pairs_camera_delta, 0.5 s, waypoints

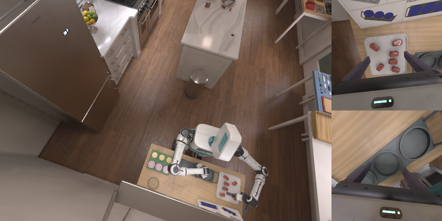R 328 626 1473, -8 37 92, -43 -85 31, 115. L 657 810 1341, -8 37 92, -96 -27 2, 128. Base. Camera 1704, 8 -38 -92

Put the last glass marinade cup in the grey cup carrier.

R: position x=+0 y=+2 z=+4 rotation rx=+0.0 ry=+0.0 rz=-0.1 grip=+13 | L: position x=+0 y=+0 z=+0 | base forward=+0 left=+0 turn_left=+0.0
